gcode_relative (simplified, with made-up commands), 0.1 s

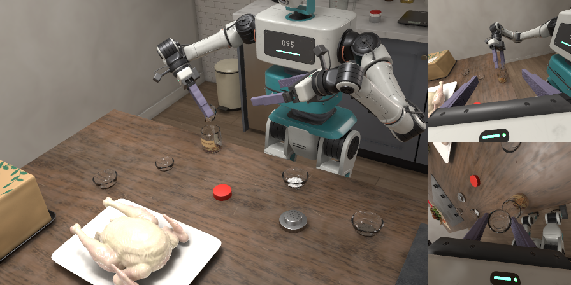R 444 -130 145, 4 63 -78, -56 -63 -54, 65. L 441 123 291, 0 -92 -38, -100 1 -2, 128. Base. Camera 1397 788 892, -61 -58 -55, -64 76 -10

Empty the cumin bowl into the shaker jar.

T1 G91 G1 X14.7 Y-24.2 Z-7.0 A-5.3 B-4.0 C0.8 S58.6
